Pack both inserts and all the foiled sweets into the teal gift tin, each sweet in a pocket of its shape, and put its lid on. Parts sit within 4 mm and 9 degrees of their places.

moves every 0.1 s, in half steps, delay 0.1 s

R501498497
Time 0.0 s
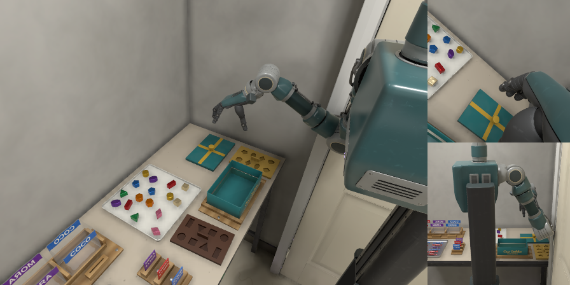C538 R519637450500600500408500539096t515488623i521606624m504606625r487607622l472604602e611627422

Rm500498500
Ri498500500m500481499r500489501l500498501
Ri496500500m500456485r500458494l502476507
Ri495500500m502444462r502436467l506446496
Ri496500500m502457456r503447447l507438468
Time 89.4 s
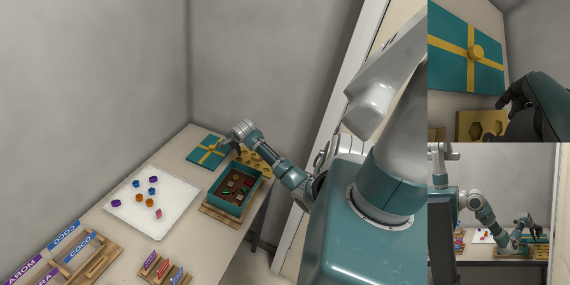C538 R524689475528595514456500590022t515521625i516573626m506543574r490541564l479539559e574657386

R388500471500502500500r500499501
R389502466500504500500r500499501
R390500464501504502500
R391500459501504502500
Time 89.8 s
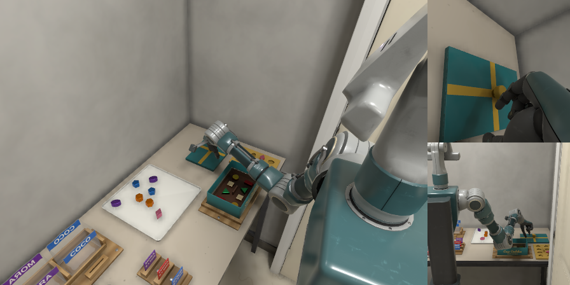C538 R504689470528595513458500591022t515521625i516573626m506543574r490540566l479539559e561657386

R391500455
R393500452500502500500
R396500449500504500500
R397500447
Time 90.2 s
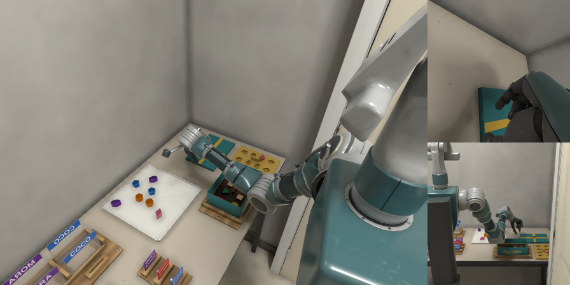C538 R481690462528595513460500592022t515521625i516573626m506543574r490540566l479539559e544655383

R398502442501504502500
R400502442e431462495
R408502441500502500500e436460497
R420504448500504500500e436460491
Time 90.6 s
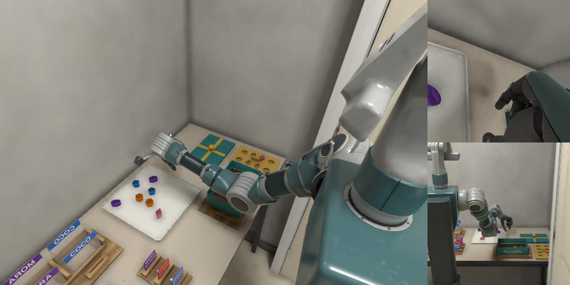C538 R460690451528595512463500593022t515521625i516573626m506543574r490540566l479539559e528649380

R434508452e440464483
R447510460501502502500
R471514476500502500500
R488516489
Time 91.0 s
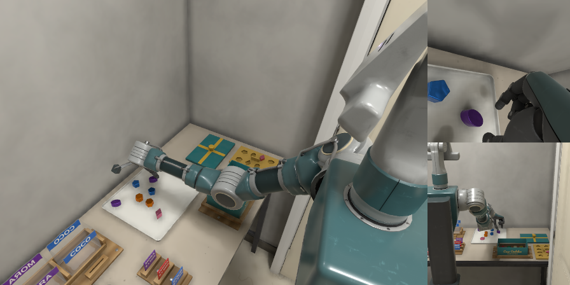C538 R445692442529595511465500594022t515521625i516573626m506543574r490540566l479539559e517642378

R499510496
R501504496
hold
hold
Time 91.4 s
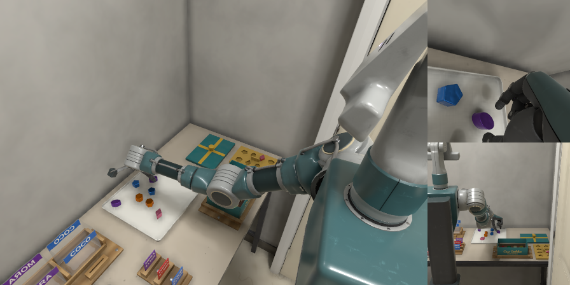C538 R444695441529595511465500594022t515521625i516573626m506543574r490540566l479539559e515640377

R501508497t500504500i499496500
R501518496t500506500i499494500
R503520495503500501500
R503514495t500505500i500493500
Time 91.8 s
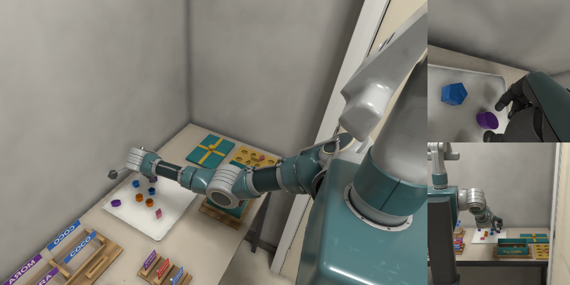C538 R443698441529595511465499594015t515526625i515568626m506543574r490540566l479539559e514640377

R503506497t500505500i501493500
Rt500505500i501493500
Rt500505500i501493500
Rt500502499i500496499
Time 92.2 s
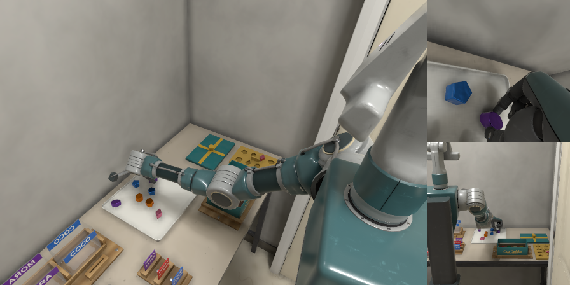C538 R443699441528595512465499594009t515529625i516563626m506543574r490540566l479539559e514640377

Rt500506498i500493497m500500498r500500499l500501499
Rt501507498i501493497m500500497r500500497l501500497
Rt501509498i501492498
R504496499t501509498m500500497r500500497l501500497
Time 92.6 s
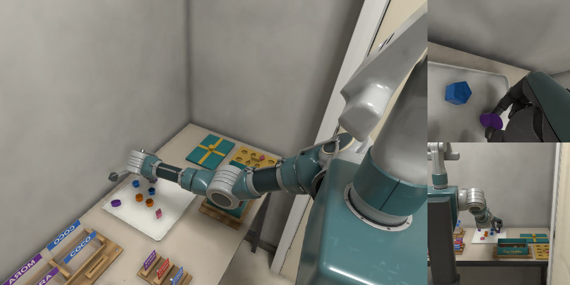C538 R443699441528595512465499594008t515529625i516561625m506544572r490540563l479539557e514640377

R511478507500498500500m500500497r500500497l500500498
R523460520500494500500m500500497l500501498
R545458542500490500500
R567472560500486500500m500500497r500501498l500501498
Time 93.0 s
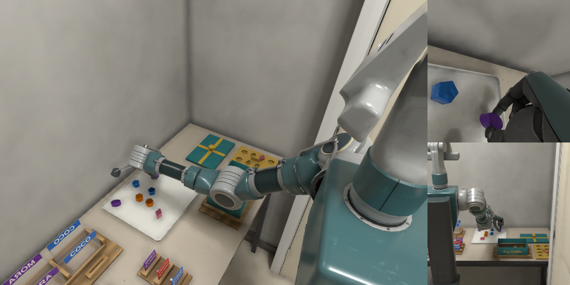C538 R448693445528595513462499592008t515530625i515561626m506544569r490540561l479540554e520643379

R583484570500484500500
R589490568500484500500
R591494561500484500500m500500498r499501499l500501499
R592496557500482500500
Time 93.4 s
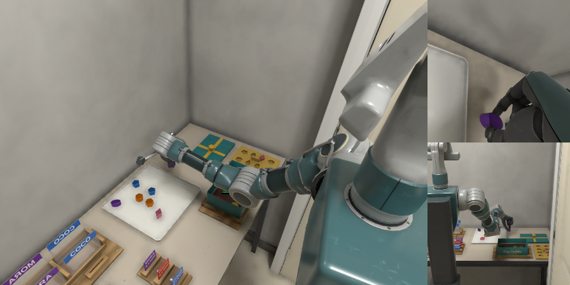C538 R465691459526595516451499587008t515530625i515561626m506544566r490541559l479540553e535650386

R596498551500482500500
R601496548500484500500
R604496538500484500500
R607496533500484500500
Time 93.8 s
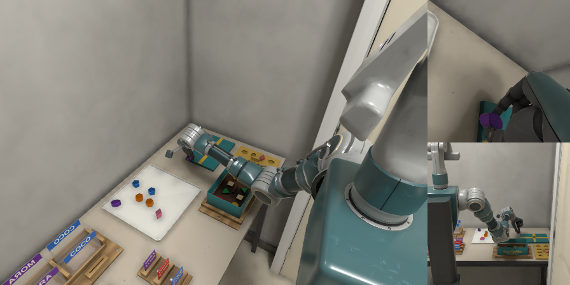C538 R482691468525595518442499582008t515530625i515561626m506544565r490542559l478541553e549652389

R608498524500484500500
R610498517500484500500
R612498509500484500500
R612496502499482498500
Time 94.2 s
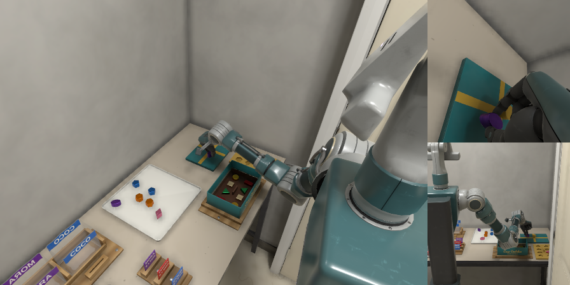C538 R507690473522595522432499573008t515530625i515561626m506544565r490542559l478541553e576653391

R611496494499482498500
R612498488500484500500
R612498481500484500500
R610498476500484500500
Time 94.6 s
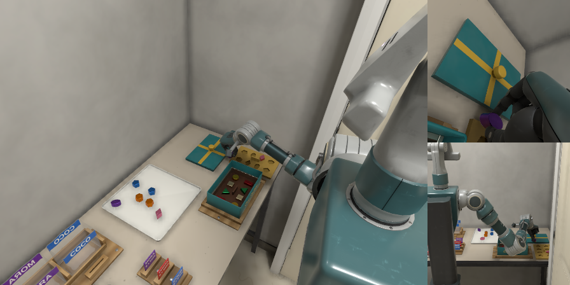C538 R530690471519595524423499564008t515530625i515561626m506544565r490542559l478541553e598650387

R605500473500484500500
R595506470500484500500
R579510471499484498500
R559512475499484498500
